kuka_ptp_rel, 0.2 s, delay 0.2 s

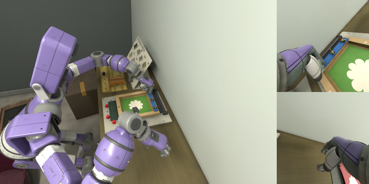R joints 120 64 -58 109 62 -100 59, 552 -327 191, 0 0 -100, 91 -41 0, 46, tips 15 17 125, 21 77 126, 4 77 126, -13 77 122. L joints 120 41 -81 91 67 -63 33, 647 126 71, 1 -1 -100, -94 35 -1, 0, tips 21 -44 80, 15 -66 128, 6 -44 74, -10 -40 66. Torso joints 289. Base. Camera 413 -584 822, 16 69 -71, 97 -23 0

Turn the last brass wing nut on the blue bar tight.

R: GRIP(45.8)
L: PTP_REL {A1 -0.08, A2 0.10, A3 -0.02, A4 0.30, A5 -0.15, A6 0.00, A7 0.23}
L: SET_index({index_x 0.9, index_y 3.3, index_z -0.8})
